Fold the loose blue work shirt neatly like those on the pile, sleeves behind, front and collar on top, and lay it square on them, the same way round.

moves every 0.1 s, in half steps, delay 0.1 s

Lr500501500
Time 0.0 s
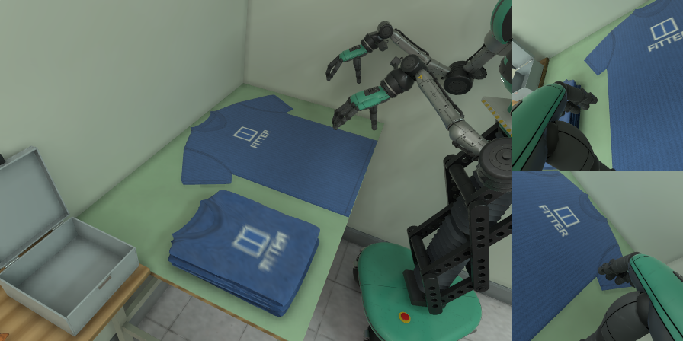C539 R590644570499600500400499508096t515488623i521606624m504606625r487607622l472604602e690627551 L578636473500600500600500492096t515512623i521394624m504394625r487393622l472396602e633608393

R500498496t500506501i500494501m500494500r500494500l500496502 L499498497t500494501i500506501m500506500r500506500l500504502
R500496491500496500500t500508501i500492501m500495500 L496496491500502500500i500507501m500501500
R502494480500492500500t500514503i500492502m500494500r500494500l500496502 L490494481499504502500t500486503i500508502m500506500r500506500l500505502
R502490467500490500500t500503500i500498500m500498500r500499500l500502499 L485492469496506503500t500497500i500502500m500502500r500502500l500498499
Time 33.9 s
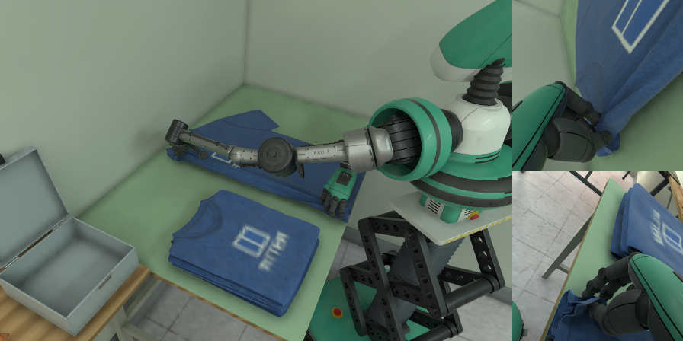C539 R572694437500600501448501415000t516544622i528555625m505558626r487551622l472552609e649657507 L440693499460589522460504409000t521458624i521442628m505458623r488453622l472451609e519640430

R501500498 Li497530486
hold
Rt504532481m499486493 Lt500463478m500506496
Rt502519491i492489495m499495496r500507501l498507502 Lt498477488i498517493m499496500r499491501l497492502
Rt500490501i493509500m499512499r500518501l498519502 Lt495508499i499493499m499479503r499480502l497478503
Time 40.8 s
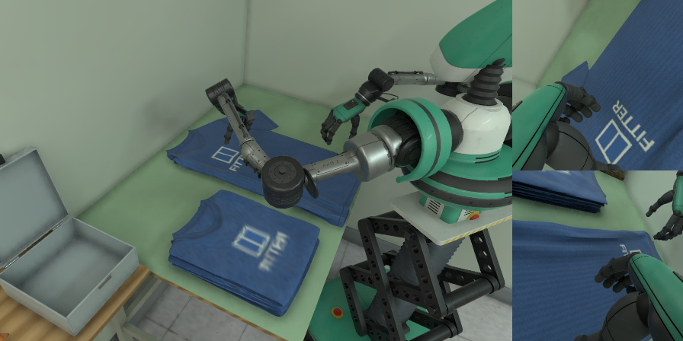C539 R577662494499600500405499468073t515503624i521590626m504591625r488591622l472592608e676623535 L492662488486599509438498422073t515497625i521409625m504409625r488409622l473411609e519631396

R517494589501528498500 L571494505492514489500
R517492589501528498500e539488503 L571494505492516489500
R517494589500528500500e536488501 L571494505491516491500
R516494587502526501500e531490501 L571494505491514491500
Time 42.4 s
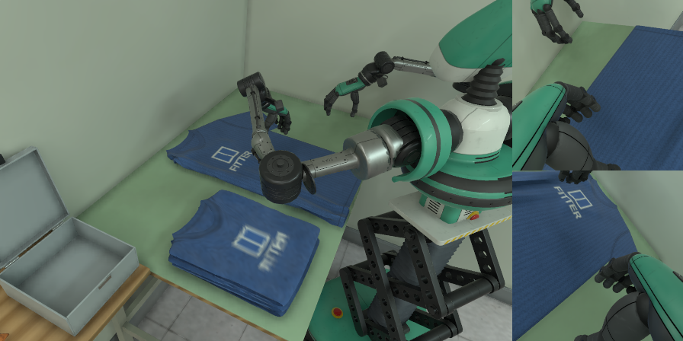C539 R583660531500600500400500507073t515503624i521590626m504591625r488591622l472592608e691621536 L521660489500600500423500436073t515497625i521409625m504409625r488409622l473411609e518629398

B500497525
B500496532
B501494538
R500500500 B501494545
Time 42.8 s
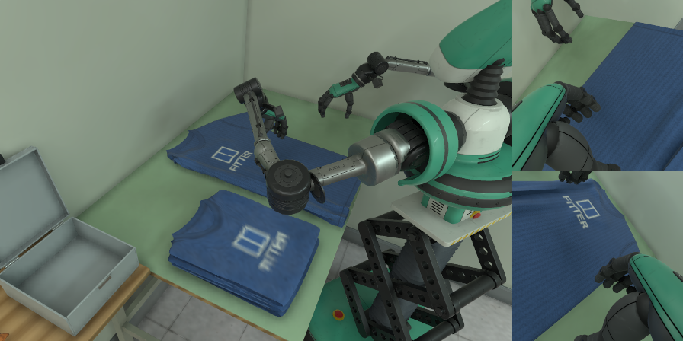C539 R576660526500600500400500499073t515503624i521590626m504591625r488591622l472592608e685621540 L518660480500600500429500430073t515497625i521409625m504409625r488409622l473411609e521629390

B500493551
B500493557
B501492563
B501491568
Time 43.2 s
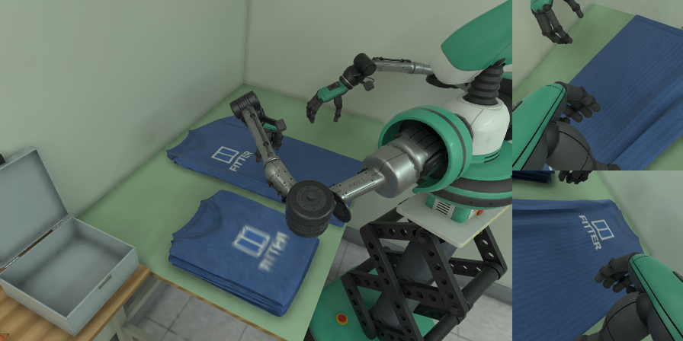C539 R564660516500600500401500483073t515503624i521590626m504591625r488591622l472592608e670621546 L514660461500600500441500420073t515497625i521409625m504409625r488409622l473411609e531629374

B501490572
B501490575
B501490579
B501490582
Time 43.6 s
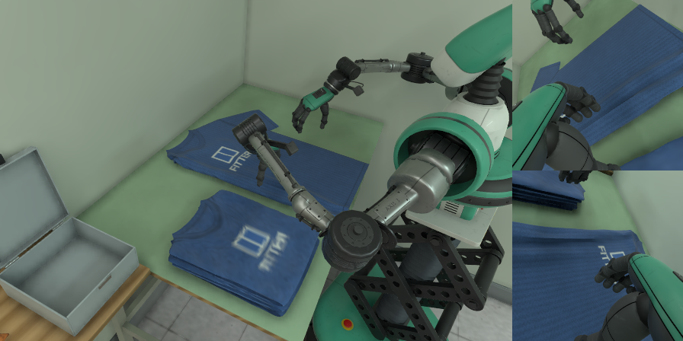C539 R551660500501600500407501462073t515503624i521590626m504591625r488591622l472592608e648621552 L514660436500600500459500409073t515497625i521409625m504409625r488409622l473411609e548629354

B501489584
B501489585
B501489586
B502489586
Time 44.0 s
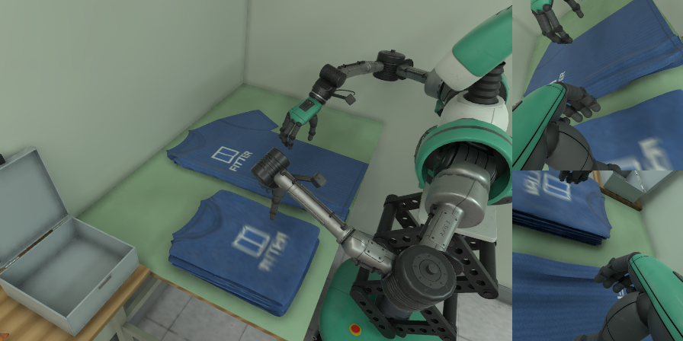C539 R540660478500600500420501440073t515503624i521590626m504591625r488591622l472592608e622621552 L520660406500600500483500401073t515497625i521409625m504409625r488409622l473411609e574629336

B501488585
B501489584
B501489583
B502490581
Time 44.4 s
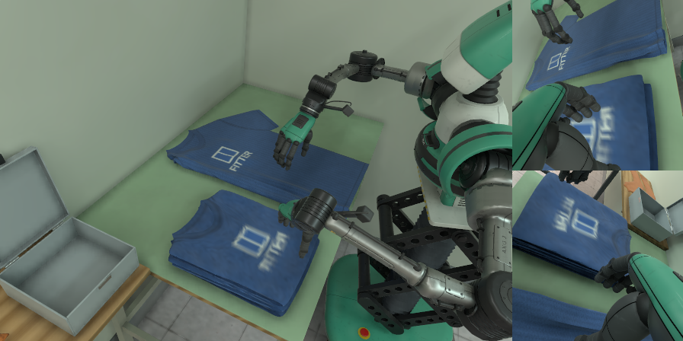C539 R535660453500600500437501422073t515503624i521590626m504591625r488591622l472592608e596621546 L534660379500600500508500400073t515497625i521409625m504409625r488409622l473411609e603629324

B501490577
B501490573
B501491570
B501492565
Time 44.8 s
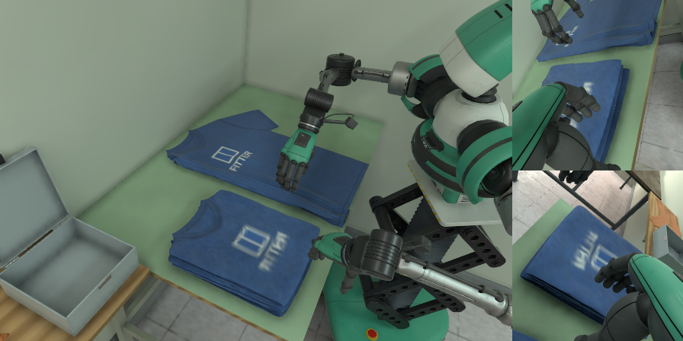C539 R536660431500600501456501410073t515503624i521590626m504591625r488591622l472592608e574621534 L551660358500600500531500405073t515497625i521409625m504409625r488409622l473411609e632629320

B500492560
B500493554
B501494548
B501494542
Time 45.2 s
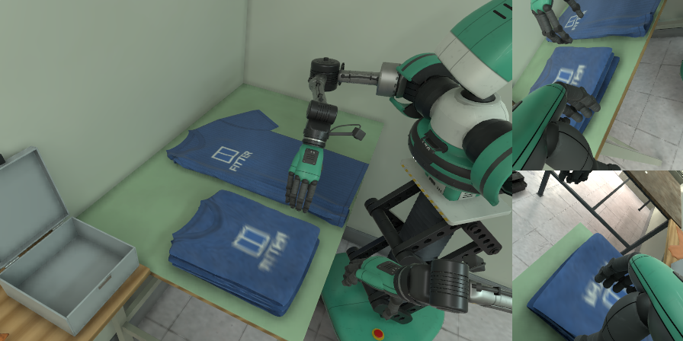C539 R540660414500600501472501404073t515503624i521590626m504591625r488591622l472592608e559621522 L568660345500600500546500411073t515497625i521409625m504409625r488409622l473411609e655629322

B500495535
B500497528
B500498521
B500498514
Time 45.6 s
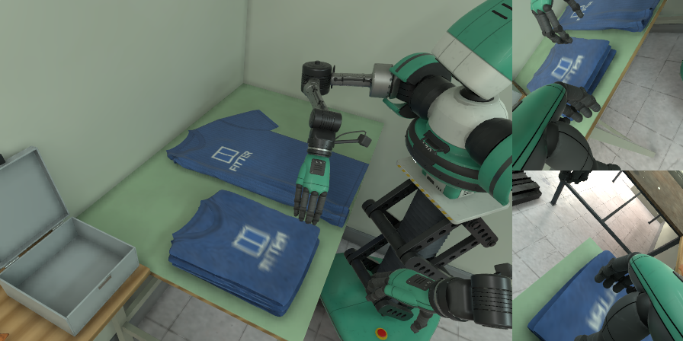C539 R544660405500600500482500402073t515503624i521590626m504591625r488591622l472592608e551621514 L578660339500600500555500416073t515497625i521409625m504409625r488409622l473411609e668629325

B500499506
hold
hold
hold
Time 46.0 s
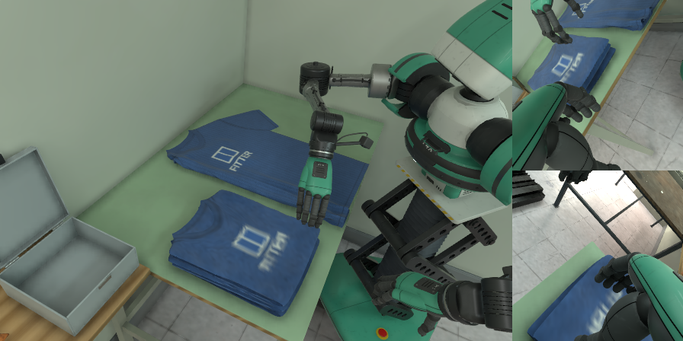C539 R544660404500600500484500401073t515503624i521590626m504591625r488591622l472592608e550621511 L580660338500600500556500417073t515497625i521409625m504409625r488409622l473411609e671629326

R498500504 L500500504
R494500511 L496500511500502500500
R489498519 L493498521500504500500
R483498527501502503500 L490498531500506500500
R477500538501504503500 L488498543500508500500
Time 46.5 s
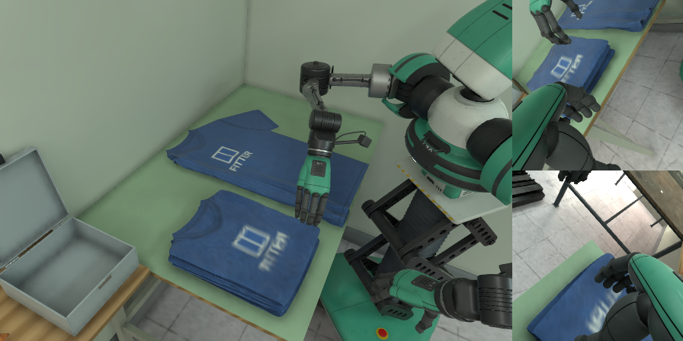C539 R543660406500600500484500401073t515503624i521590626m504591625r488591622l472592608e550621513 L579660340500600500555500417073t515497625i521409625m504409625r488409622l473411609e670630326

R472500546501504503500 L485500551500510500500
R466500557503504504500 L483500564500512500500
R462500566503504504500 L481500572500512500500
R458500573503504504500 L482500579502514501500
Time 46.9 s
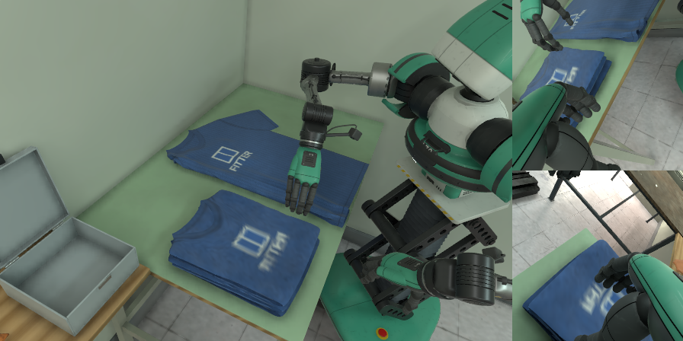C539 R537660415497600501481501402073t515503624i521590626m504591625r488591622l472592608e552621522 L576660351501600500549499413073t515497625i521409625m504409625r488409622l473411609e664635326

R456500576502504505500e525494559 L482500583502516501500
R455500578502504505500e526488557 L485500585499516502500
R457500579503504504500 L488500585499516502500
R458502577503506504500 L488502585502516501500
